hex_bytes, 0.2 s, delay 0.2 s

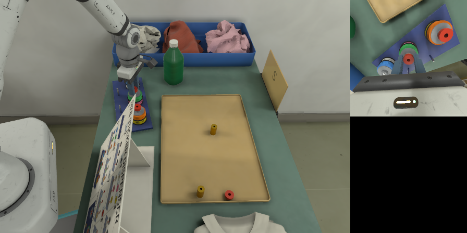R -146 643 706, 0 100 0, -32 0 -95, 26. Base. Camera 720, 1 75 66, 100 -1 0

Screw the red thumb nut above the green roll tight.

7F68008017E47FFD51D1E800800800
